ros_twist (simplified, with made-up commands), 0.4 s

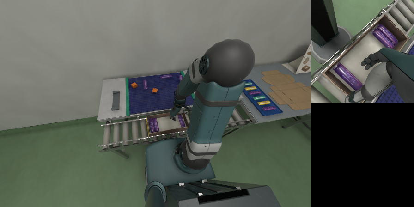R 336 -61 926, -1 -59 -81, -12 80 -59, 82, tips 15 -2 125, 21 96 126, 4 95 126. Base. Head -7 56. Camera 10 164 1610, 56 -7 -83, -12 -99 0

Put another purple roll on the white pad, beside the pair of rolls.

twist: {linear: {x: 0.184, y: 0.158, z: 0.030}, angular: {x: 0.02, y: -0.53, z: -0.27}}
gripper: {position: 0.086}
thumb: {thumb_x: 0.000, thumb_y: 0.000, thumb_z: 0.000}
index: {index_x: 0.000, index_y: 0.000, index_z: 0.000}
middle: {middle_x: 0.000, middle_y: 0.000, middle_z: 0.000}
cmd_vel: {linear: {x: 0.000, y: 0.000}, angular: {z: 0.000}}
head: {pan: 0.00, tilt: 0.00}
